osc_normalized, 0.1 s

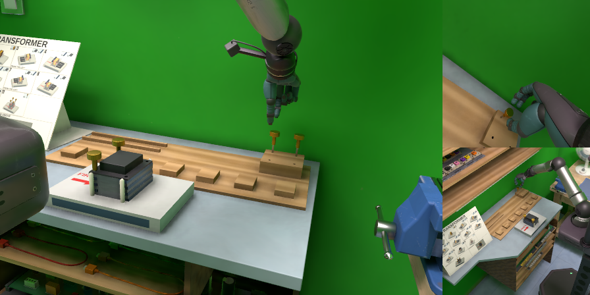R 745 -193 141, 12 0 -99, 99 7 12, 32, tips 15 23 125, 24 70 125, 6 71 125, -10 40 66, -21 39 59. Base. Camera -103 -341 361, 89 29 -34, 33 -94 6

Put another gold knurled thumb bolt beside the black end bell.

[0.010, -0.008, -0.027, 0.000, 0.000, 0.000, 0.33, 0.000, 0.000, 0.000, 0.000, 0.000, 0.000, 0.000, 0.000, 0.000, 0.000, 0.000, 0.000, 0.000, 0.000, 0.000, 0.000, 0.000, 0.000]
